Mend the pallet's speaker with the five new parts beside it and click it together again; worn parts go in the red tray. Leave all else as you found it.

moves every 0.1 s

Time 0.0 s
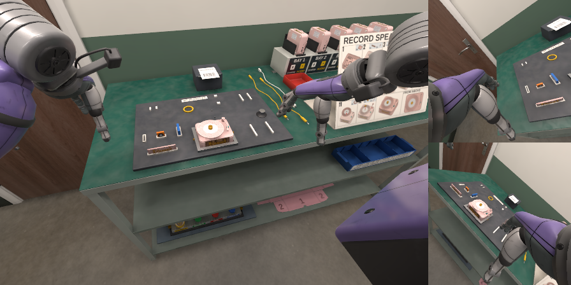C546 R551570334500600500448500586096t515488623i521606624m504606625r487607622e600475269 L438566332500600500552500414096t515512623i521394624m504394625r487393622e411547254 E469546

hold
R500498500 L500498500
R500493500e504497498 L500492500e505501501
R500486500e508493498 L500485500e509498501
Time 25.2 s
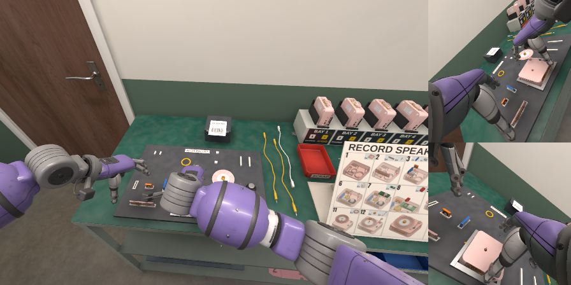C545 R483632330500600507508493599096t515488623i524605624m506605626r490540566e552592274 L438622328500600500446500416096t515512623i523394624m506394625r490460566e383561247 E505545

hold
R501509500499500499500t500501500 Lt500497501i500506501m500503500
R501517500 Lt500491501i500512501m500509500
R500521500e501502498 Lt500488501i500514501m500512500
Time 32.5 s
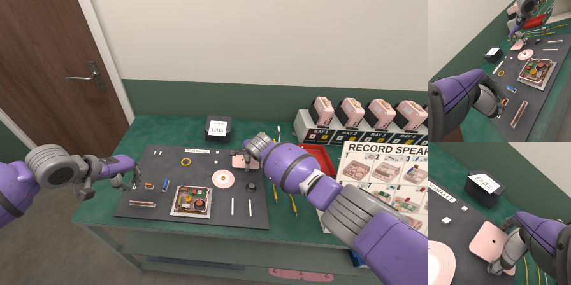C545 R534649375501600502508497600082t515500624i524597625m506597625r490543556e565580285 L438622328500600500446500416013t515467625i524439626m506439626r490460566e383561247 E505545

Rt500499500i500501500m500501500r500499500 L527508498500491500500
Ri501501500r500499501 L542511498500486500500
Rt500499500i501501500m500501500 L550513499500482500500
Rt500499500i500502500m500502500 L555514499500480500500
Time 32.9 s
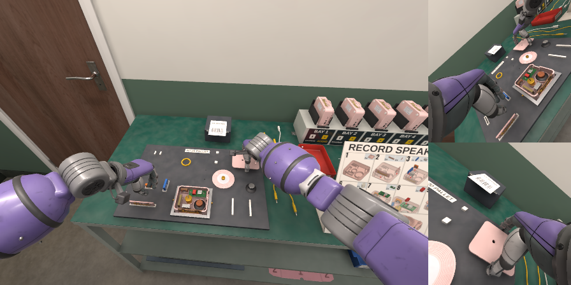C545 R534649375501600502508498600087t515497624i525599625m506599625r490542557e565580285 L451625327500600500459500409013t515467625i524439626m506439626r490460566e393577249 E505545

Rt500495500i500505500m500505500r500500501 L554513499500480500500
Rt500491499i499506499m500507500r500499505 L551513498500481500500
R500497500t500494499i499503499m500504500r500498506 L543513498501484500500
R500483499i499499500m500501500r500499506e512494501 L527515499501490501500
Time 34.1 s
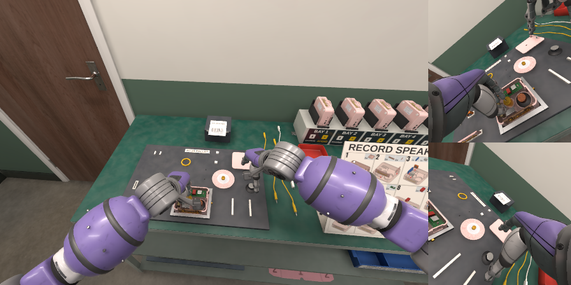C545 R531627339500600502478498597096t515490623i523600626m506605625r490540566e596578268 L477637326500600500492500400013t515467625i524439626m506439626r490460566e419598252 E505545

R494486443498485500500
R496490455498488500500
R497492467498491500500
R498496482499495500500
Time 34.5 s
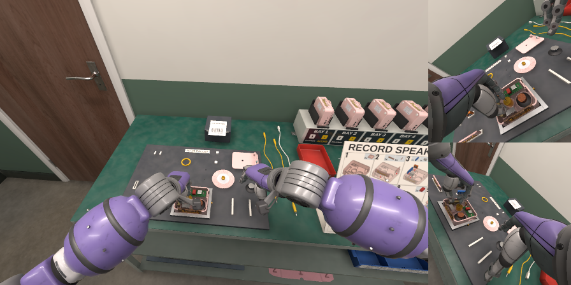C545 R530622320500600500461500592096t515490623i523600626m506605625r490540566e605575260 L477637326500600500492500400013t515467625i524439626m506439626r490460566e419598252 E505545

hold
hold
hold
hold
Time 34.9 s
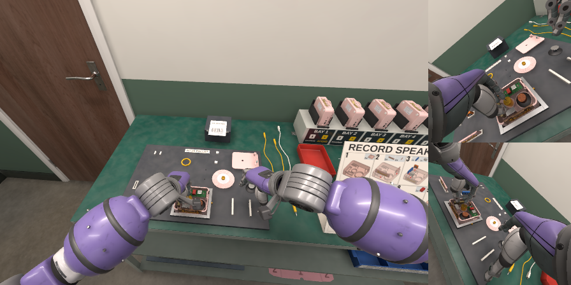C545 R529622319500600500459500591096t515490623i523600626m506605625r490540566e605575259 L477637326500600500492500400013t515467625i524439626m506439626r490460566e419598252 E505545

R500500500
Ri499504499m500493500
Rt500499500i496505498m498467494
Ri494505498m499446472
Rt501499499i494503498m500452455
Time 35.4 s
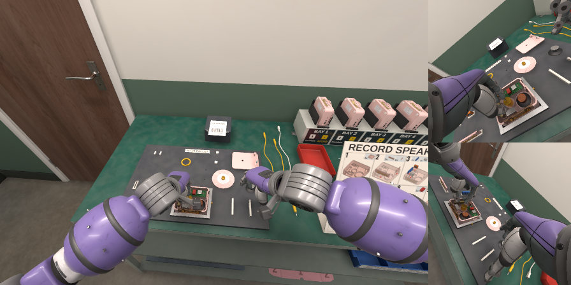C545 R529622319500600500459500591088t515489623i520602625m504580622r490540566e605575259 L477637326500600500492500400013t515467625i524439626m506439626r490460566e419598252 E505545

Rt500499500m503476463
Ri498502499
Rm500498493
Rm500499495
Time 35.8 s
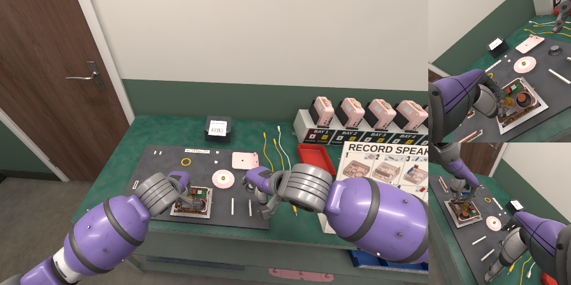C545 R529622319500600500459500591071t515488623i515603625m506544578r490540566e605575259 L477637326500600500492500400013t515467625i524439626m506439626r490460566e419598252 E505545

Rt500502501i500497501m500500496
Rt500508502i500491501 L500503500500500499500
Rt501511501i500488500 L500506500
Rt501513501i500490500 L500507500
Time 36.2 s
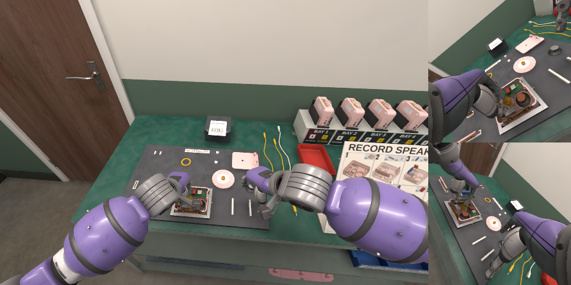C545 R529622319500600500459500591060t515494624i515593626m506544574r490540566e605575259 L477638326500600500492500400013t515467625i524439626m506439626r490460566e419598252 E505545

Rt500509500i499490500 L500506500
Ri500488500 L500505500
Rt500504498i500490499 L500504500
Rt500509500i500490500 L500503500
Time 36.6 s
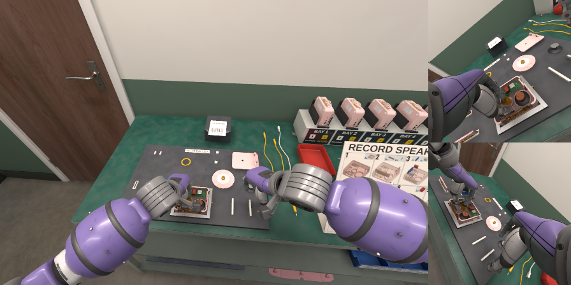C545 R529622319500600500459500591042t515504625i515579625m506544574r490540566e605575259 L477640327500600500492500400013t515467625i524439626m506439626r490460566e419599251 E505545

Rt500511500i500495500 L500503500
Rt500511500i500495500
Rt500510500i500495500 L500500500
Rt500499500i500498500 L500496500
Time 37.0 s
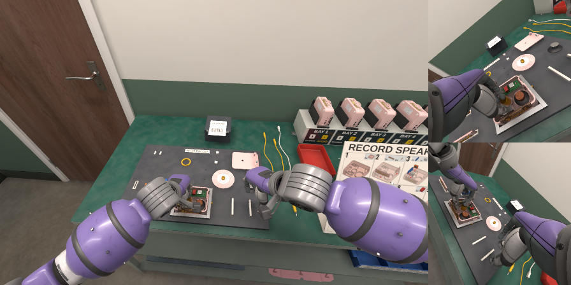C545 R529622319500600500459500591025t515518625i515572625m506544574r490540566e605575259 L477640327500600500492500400013t515467625i524439626m506439626r490460566e419599251 E505545

Rt501513497i502483496m500500499r500500498 L501493498
Rt500502500i500499500m500500501r501500500 L509494490
Rt499504500m500500501 L518498482
Rr500500501 L520505481
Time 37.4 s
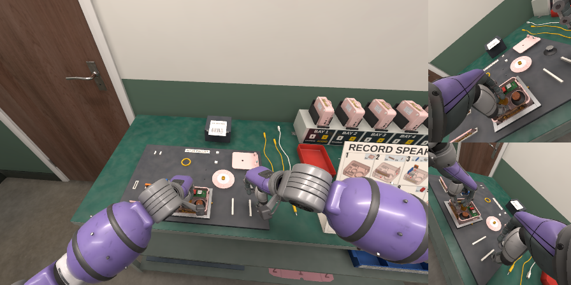C545 R529622319500600500459500591018t515523624i516568625m506543575r490540566e605575259 L481639323500600500492500400013t515467625i524439626m506439626r490460566e421600250 E505545

Rt500501500 L514509485
L506508493
L502503497
hold
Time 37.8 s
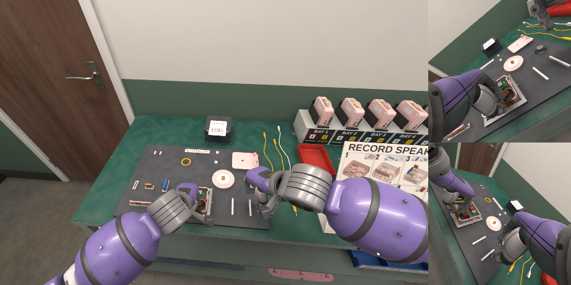C545 R529622319500600500459500591019t515523624i515570625m506544575r490540566e605575259 L484641319500600500492500400013t515467625i524439626m506439626r490460566e423602247 E505545

hold
L500503501
L500506501
L500507501
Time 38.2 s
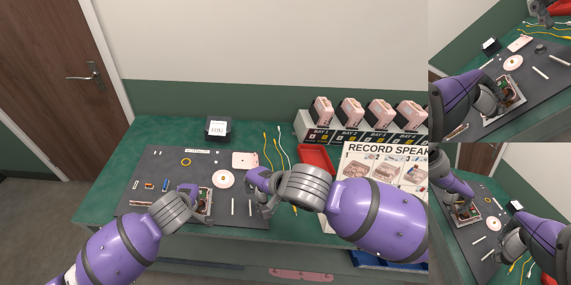C545 R529622319500600500459500591019t515523624i515570625m506544575r490540566e605575259 L485642319500600500492500400013t515467625i524439626m506439626r490460566e424602247 E505545

L500506500
L500505500
L500504500
hold
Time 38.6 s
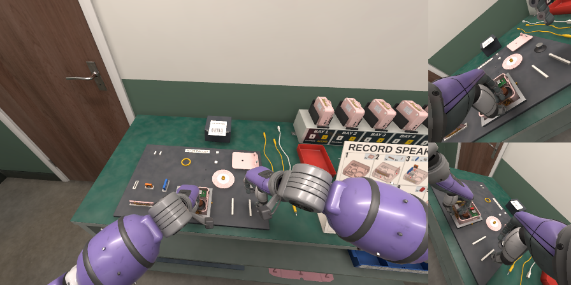C545 R529622319500600500459500591019t515523624i515570625m506544575r490540566e605575259 L484644319500600500492500400011t515467625i523442625m506439626r490460566e424602247 E505545

Li501496501
hold
Li501495501
Lt500498500i501498501m500502500
Lt500494500i501502501m500505500
Li500503501m500506500
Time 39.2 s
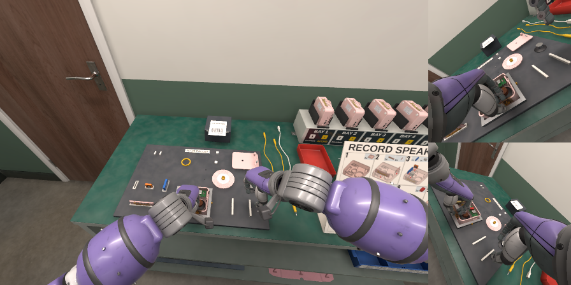C545 R529622319500600500459500591019t515523624i515570625m506544575r490540566e605575259 L484644319500600500492500400006t515464625i524443625m506442626r490460566e424602247 E505545

Lt500494500i500504500m500506500
Lt500495500i500506500m500506500
L500499500t500497499i500502499m500502499r500500499
L500497500t501491496i499504498m500504497r500500498
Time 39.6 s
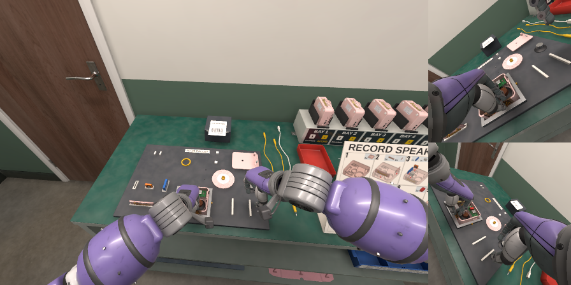C545 R529622319500600500459500591019t515523624i515570625m506544575r490540566e605575259 L484644319500600500492500400000t515461625i524446626m506446626r490460566e424602247 E505545

L500493500t502484493i498507496m499506495r500500497e498499504
L500489500t502483493i498508496m499507495r500500497e498498505
L500487500i498509497m499508496r500500497e499498505
L500484500t502485494r500500497e500498504
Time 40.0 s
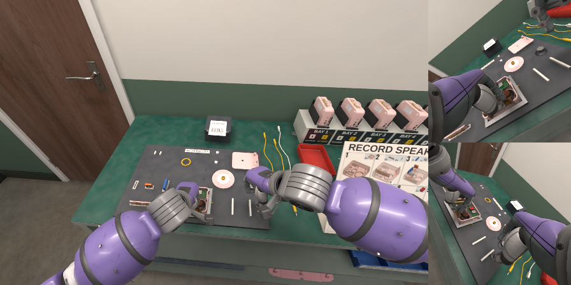C545 R529622319500600500460500591019t515523624i515570625m506544575r490540566e605575259 L485639319500600500492500400000t515459624i524446626m506446625r490460562e423601248 E505545

L500483500r500500497e500499505
L500482500i497509496r500500497e500499506
L500487500e500499505
L500493500r500499497
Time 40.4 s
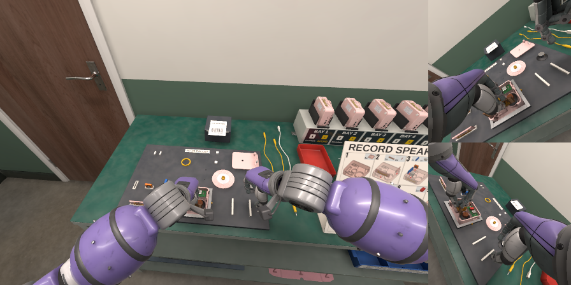C545 R529622318500600500459500591019t515523624i515570625m506544575r490540566e605575259 L485633319500600500492500400000t515459624i523447625m506446625r490459559e423601250 E505545

hold
hold
R484503503500504500500 L486497503500504501500m500507497r500499499
R467507506500509500500 L470493506500509501500
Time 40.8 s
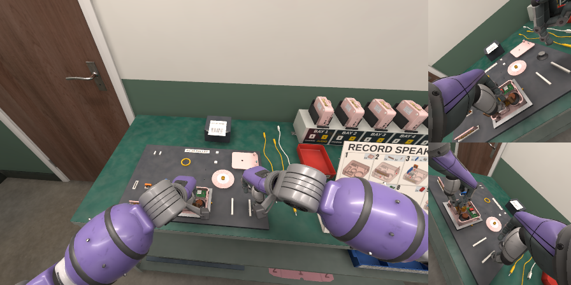C545 R525623319500600500463500593019t515523624i515570625m506544575r490540566e603576260 L481632320499600500488500401000t515459624i523447625m506446625r490458556e421600250 E505545

R450510509500513500500e451529525 L453490510500514500500
R443511511500516500500e439529527 L445488511500517499500
R437511512500518500500e429527526 L440485512500519500500
R439513511500518500500e428522519 L442485511500518500500
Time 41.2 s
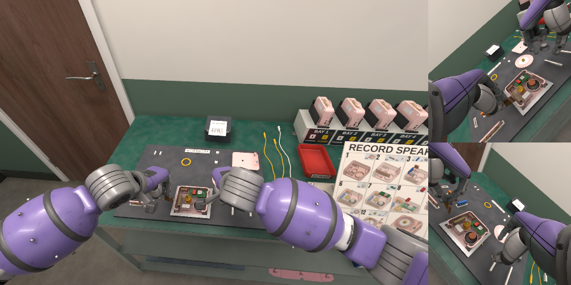C545 R503627323500600499485501599019t515523624i515570625m506544575r490540566e581588270 L459627324499600500465500406000t515459624i523447625m506446625r490458556e400585249 E505545

R447519509501515500500e436516511 L445486511500517500500
R461526506501511500500 L452489509500514499500
R480529503 L463491508500511499500
R493528501500502500500 L472492506500509500500
